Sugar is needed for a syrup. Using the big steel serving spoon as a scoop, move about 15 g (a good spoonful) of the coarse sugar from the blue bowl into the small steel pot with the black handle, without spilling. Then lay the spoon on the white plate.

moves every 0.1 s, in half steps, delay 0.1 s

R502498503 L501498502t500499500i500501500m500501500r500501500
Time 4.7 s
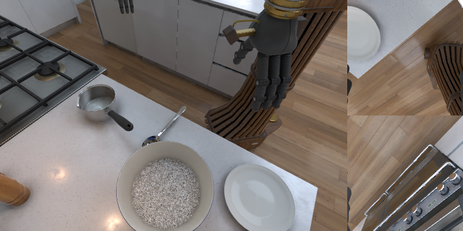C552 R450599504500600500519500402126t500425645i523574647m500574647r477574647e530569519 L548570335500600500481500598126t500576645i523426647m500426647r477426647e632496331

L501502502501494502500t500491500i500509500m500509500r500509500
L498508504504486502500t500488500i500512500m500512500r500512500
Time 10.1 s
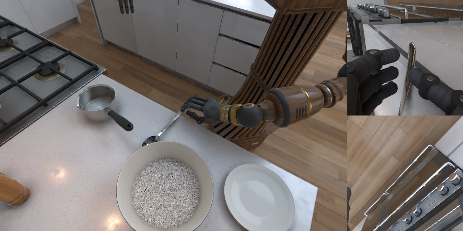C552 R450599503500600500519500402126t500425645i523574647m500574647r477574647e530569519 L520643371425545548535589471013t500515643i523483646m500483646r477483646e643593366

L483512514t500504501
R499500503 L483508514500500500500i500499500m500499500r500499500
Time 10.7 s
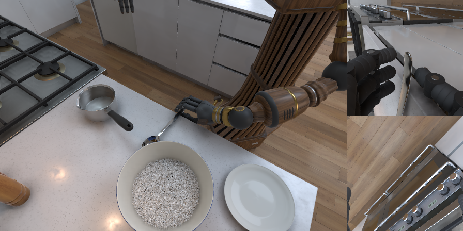C552 R450599504500600500519500402126t500425645i523574647m500574647r477574647e530569519 L515647374424544548534590472022t500521645i523481647m500481647r477481647e638596370

R501498497 L502498499
hold
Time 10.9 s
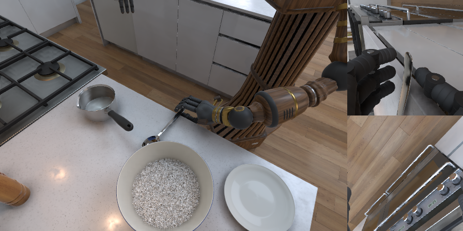C552 R450599504500600500519500402126t500425645i523574647m500574647r477574647e529569519 L515647374424544548534590472022t500521645i523481647m500481647r477481647e638596370

R500500500 Lt500496500i500504500m500504500r500504500
Lt500495500i500505500m500505500r500505500
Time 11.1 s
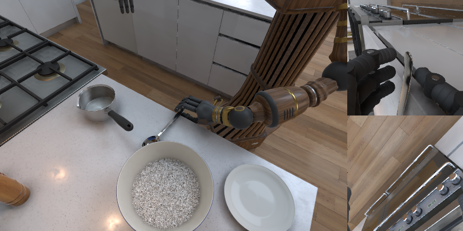C552 R450599503500600500519500402126t500425645i523574647m500574647r477574647e529569519 L515647374424544548534590472021t500521645i523481647m500481647r477481647e638596370

Li500505500m500505500r500505500
Lt500495500i500505500m500505500r500505500
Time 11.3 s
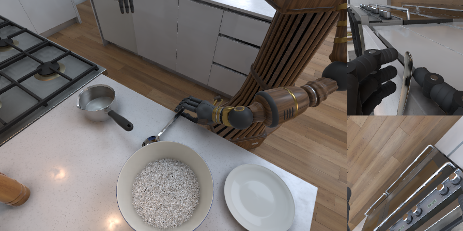C552 R450599503500600500519500402126t500425645i523574647m500574647r477574647e529569519 L515647374424544548534590472015t500517645i523485647m500485647r477485647e638596370

Lt500495500i500505500m500505500r500505500
L500500500t500495500i500505500m500505500r500505500
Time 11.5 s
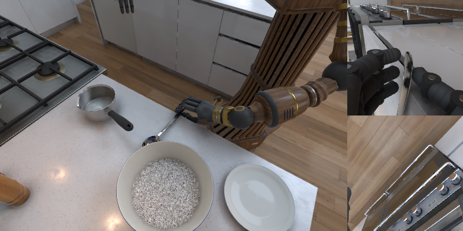C552 R450599503500600500519500402126t500425645i523574647m500574647r477574647e529569519 L516647374424544548534590472010t500515645i523487647m500487647r477487647e638596370

Lt500495500i500505500m500505500r500505500
Lt500495500i500505500m500505500r500505500
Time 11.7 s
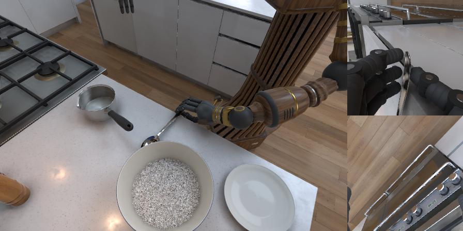C552 R450599503500600500519500402126t500425645i523574647m500574647r477574647e529569519 L516647374424544548534590472004t500512645i523490647m500490647r477490647e638596370

Lt500495500i500503500m500505500r500503500
Lt500489495i500507497m500506497r500507497
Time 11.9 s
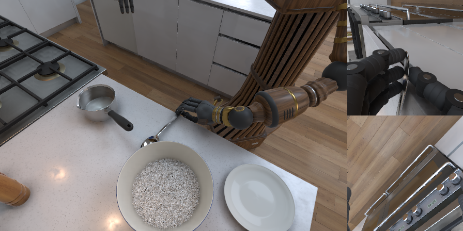C552 R450599503500600500519500402126t500425645i523574647m500574647r477574647e529569519 L516647374424544548534590472001t500511645i523492647m500492647r477491647e638596370

Lt500478486i500513493m500512493r500513493
L500494500502500503500t500470479i500518490m500517490r500518490
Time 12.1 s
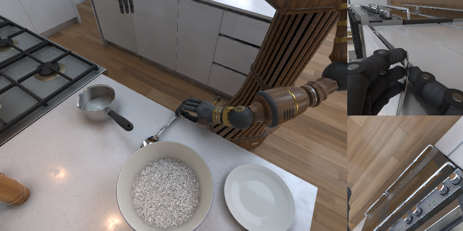C552 R450599504500600500519500402126t500425645i523574647m500574647r477574647e530569519 L515647374424544548534590472000t500509645i523492647m500493647r477492647e638596370

L501488502504502507500
R500498500 L502480499507502510500t500472482i500518491m500517492r500519491
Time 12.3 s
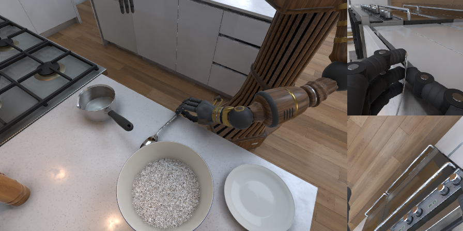C552 R450599504500600500519500402126t500425645i523574647m500574647r477574647e530568519 L515646374424542549532591473000t500507643i523493646m500493646r477493646e638596370

R499500498 L499470496508500516500
L499460496509502521500i500520490r500518491
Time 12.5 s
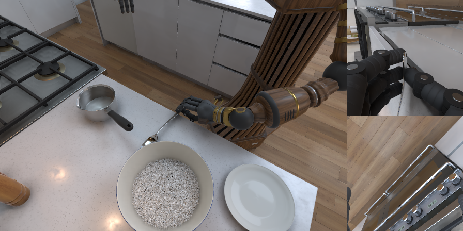C552 R450599504500600500519500402126t500425645i523574647m500574647r477574647e530568519 L515643374422537551528593476000t500507643i523492647m500493646r477493646e639595369

L502452496508504523500
L502444496502504525500
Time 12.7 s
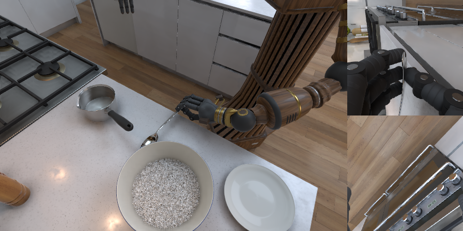C552 R450599503500600500519500402126t500425645i523574647m500574647r477574647e529568519 L515638374420529553520596478000t500507643i523492647m500493646r477494646e640594367

L500436493498504525500
L500430488499502524500
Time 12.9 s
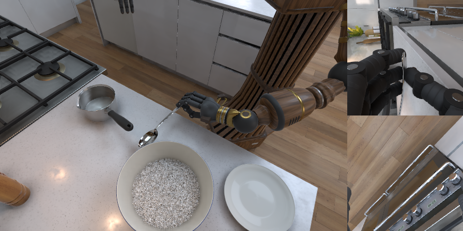C552 R450599503500600500519500402126t500425645i523574647m500574647r477574647e530568519 L515632373418521554511597478000t500507643i523492647m500493646r477494646e641592365

L501432483501498523500
L502438477508492519500
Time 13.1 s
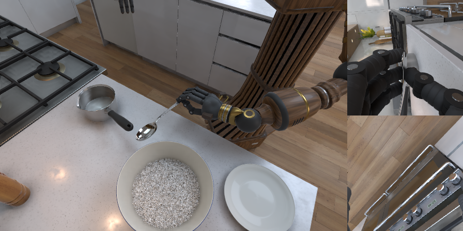C552 R450599503500600500519500402126t500425645i523574647m500574647r477574647e530569519 L515624371417514554503598479000t500507643i523492647m500493646r477494646e643590362

L502446475513488516500
L502456475517486511500
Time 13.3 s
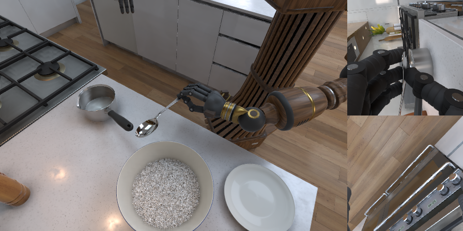C552 R450599503500600500519500402126t500425645i523574647m500574647r477574647e530569519 L515617368414507551497598482000t500507643i523492647m500493646r477494646e645587360

L501464473519484507500t500474483i500521489m500518491
L501468473520484506500
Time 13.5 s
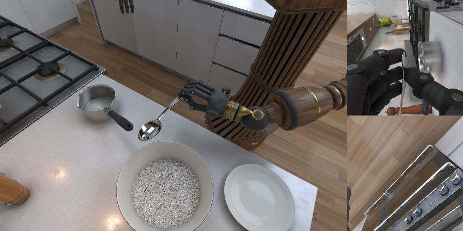C552 R450599504500600500519500402126t500425645i523574647m500574647r477574647e530569519 L516612365412501547495599489000t500507643i523492647m500493646r477494646e647585358

L501470473520484506500
R500498500 L500470471519484504500
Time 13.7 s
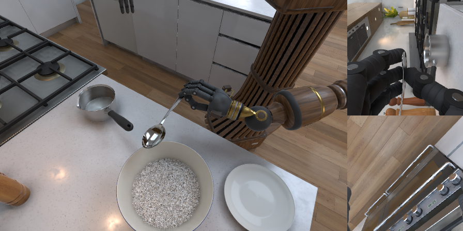C552 R450599504500600500519500402126t500425645i523574647m500574647r477574647e530569519 L516609362409496541494600496000t500507643i523492647m500493646r477494646e648584357

L500470471518484502500
L501470473519486504500
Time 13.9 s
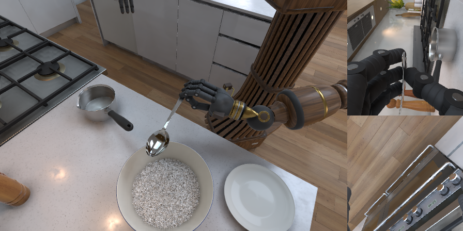C552 R450599504500600500519500402126t500425645i523574647m500574647r477574647e529569519 L515605359407492535493600504000t500507643i523492647m500493646r477494646e650582356

L499472472521486503500
L497474471523486502500
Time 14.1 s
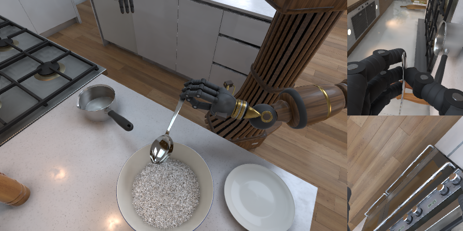C552 R450599504500600500519500402126t500425645i523574647m500574647r477574647e529568519 L516602355405489529492599511000t500507643i523492647m500493646r477494646e650581354

L497476471523486502500
L497480473522488500500
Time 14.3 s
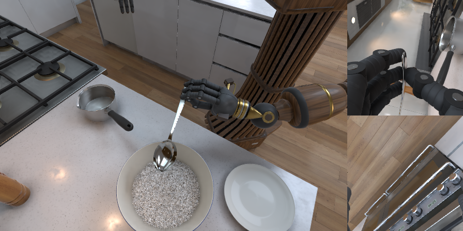C552 R450599504500600500519500402126t500425645i523574647m500574647r477574647e529568519 L515599352404486523491598520000t500507643i523492647m500493646r477494646e651579353

L497484478521490498500
L499490484514492500500
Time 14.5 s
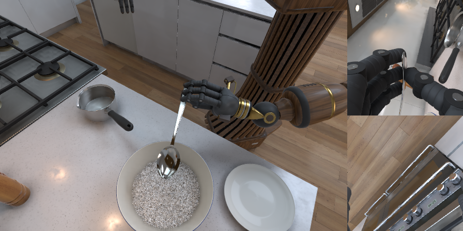C552 R450599504500600500519500402126t500425645i523574647m500574647r477574647e529568519 L515597349403485517490596528000t500507643i523492647m500493646r477494646e651578353

L501494490507496500500
L501496494504498499500
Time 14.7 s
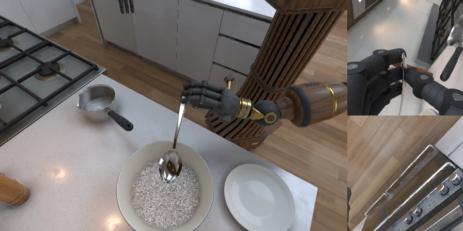C552 R450599503500600500519500402126t500425645i523574647m500574647r477574647e529568519 L515597347402484514490594532000t500507643i523492647m500493646r477494646e652578352

hold
L500500500
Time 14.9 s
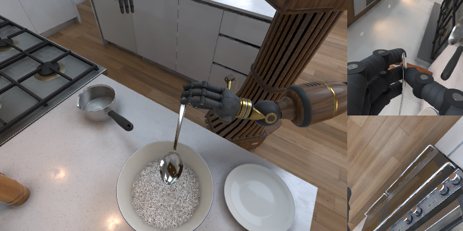C552 R450599503500600500519500402126t500425645i523574647m500574647r477574647e529568519 L515596346402484514490594534000t500507643i523492647m500493646r477494646e652577352

Lt500474484i500522488
hold
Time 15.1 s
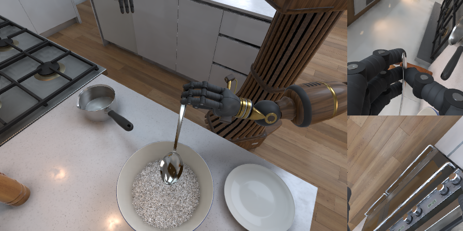C552 R450599503500600500519500402126t500425645i523574647m500574647r477574647e529568519 L514596346402484513490594534000t500507643i523492647m500493646r477494646e652578352

hold
hold
L501498502498500501500
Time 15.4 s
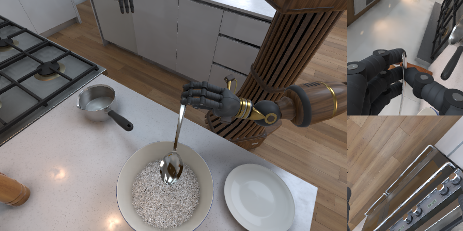C552 R450599503500600500519500402126t500425645i523574647m500574647r477574647e529568519 L514596346402484513490594534000t500507643i523492647m500494646r477494646e652578352

hold
hold
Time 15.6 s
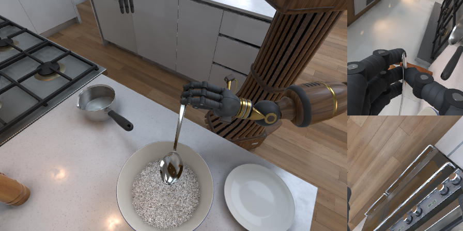C552 R450599503500600500519500402126t500425645i523574647m500574647r477574647e529569519 L514596346402484514489594533000t500507643i523492647m500494646r477494646e651578352

L502496499
hold
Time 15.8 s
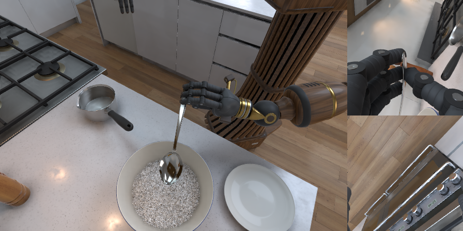C552 R450599503500600500519500402126t500425645i523574647m500574647r477574647e529569519 L514596346402484513489594533000t500507643i523492647m500494646r477494646e652578352

L503498501
L498500501502500499500
